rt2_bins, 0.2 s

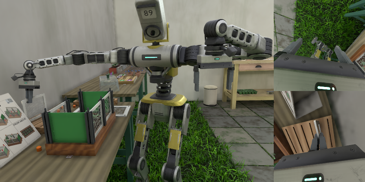R 466 -633 168, 21 5 -98, 22 -98 0, 4. L 350 361 292, 0 0 -100, 50 -87 0, 110. Base. Camera 1095 456 457, -85 -48 -23, -48 87 -5

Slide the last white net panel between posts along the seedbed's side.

0 127 131 151 128 128 128 254 128 128 128 128 128 128 0 128 128 128
